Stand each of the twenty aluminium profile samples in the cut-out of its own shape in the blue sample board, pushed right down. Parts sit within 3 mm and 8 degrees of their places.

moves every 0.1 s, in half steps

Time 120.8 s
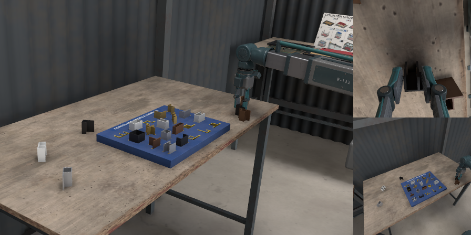C521 R579646673500600500571500430021e597590657

hold
hold
hold
hold
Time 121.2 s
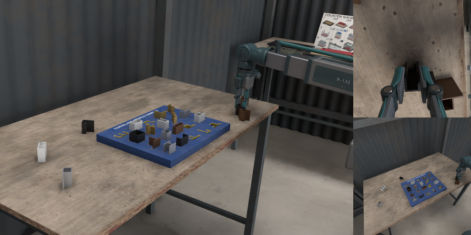C521 R579646673500600500571500430020e597590657

R500484500
R500462500
R500422498
R496394492500496500500
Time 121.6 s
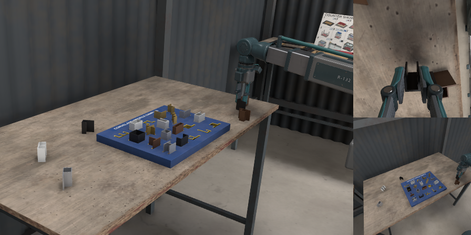C521 R578637673500600500571500430020e597585657

R470404457500482500500
R443434416500462500500
R422468383500442500500
R415488373500430500500
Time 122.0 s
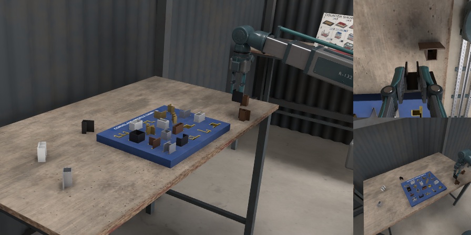C521 R569626658500600501586500449020e591574647

R415496373498420500500
R417498377498414500500
R418500379498408500500
R420500379498406500500
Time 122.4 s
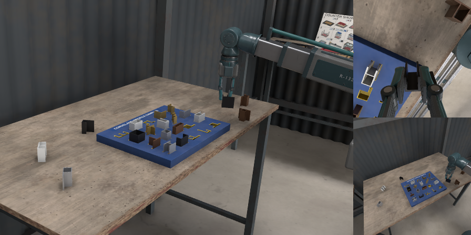C521 R554626636500600501600500500020e578573628

R420500379498406500500
R418500379498410500500
R415502375498416500500
R413504373498422500500
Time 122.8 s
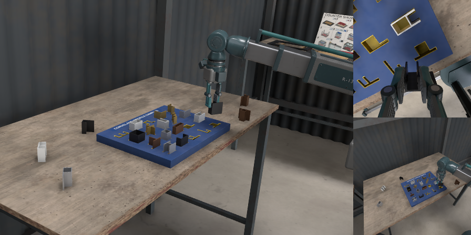C521 R540626615501600501586499552020e565573611

R413512371498428502500
R415522373498436502500
R426538391500450502500
R443548414500464500500
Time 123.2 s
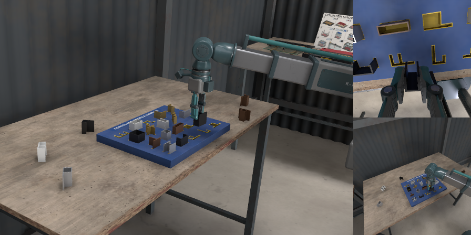C521 R527630595500600501563500577020e552576592

R464548447500480500500
R483540473498490500500
R494524490
hold
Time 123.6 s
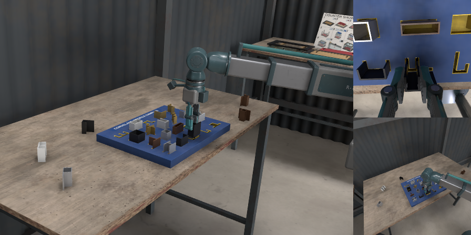C521 R522637588500600500555500583020e547582586

hold
R500500500
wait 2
R500506500
R500512500502500500500
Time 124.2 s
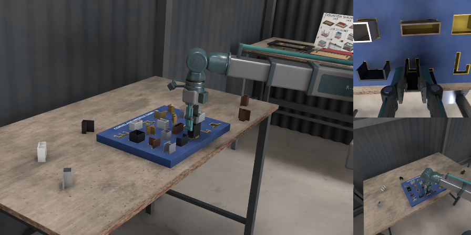C521 R522638588500600500556500583020e547583586

R500522500
R500528500
R500528500
R500524500
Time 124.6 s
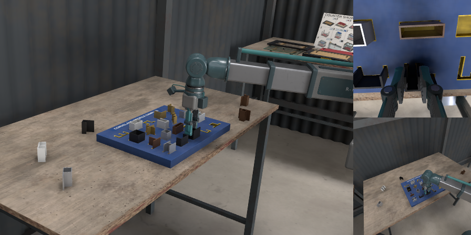C521 R522642588500600501556499583020e547586586

R500516500
hold
hold
R500500500
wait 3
R500500500500500500510
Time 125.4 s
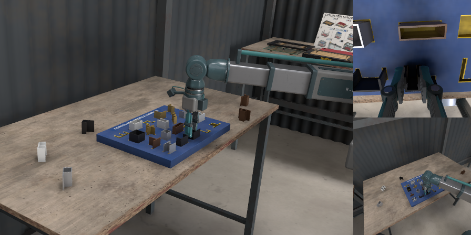C521 R522643588500600501556499583020e547588586

hold
hold
hold
hold
hold
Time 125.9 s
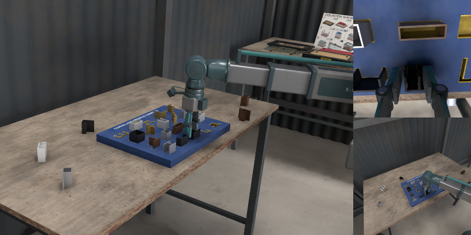C521 R522644588500600501556499583030e547588586

R500486500
R500466500
R500430502
R506408508
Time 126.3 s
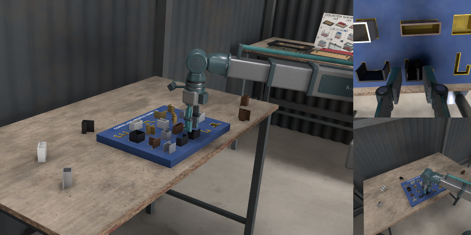C521 R522638588500600501556499583030e547583586

R533414539
R567442574498500500509
R594472601
R604490612
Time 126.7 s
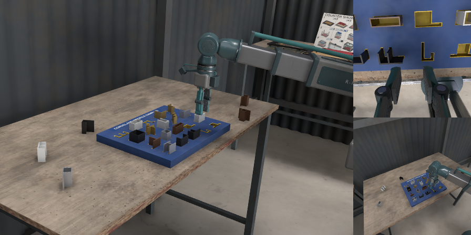C521 R534626601499600500556500583035e556573595

R604500614
R604502614
R604500614
R604500614
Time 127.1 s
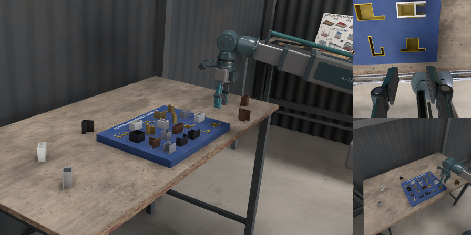C521 R550626619499600499555501583039e574573612

R604500614502498498500
R604500614
R602504614
R598510610
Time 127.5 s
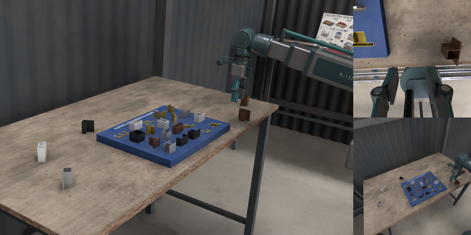C521 R570626642500600500555500584039e590574628

R586522595
R569532574
R544536546
R523532525
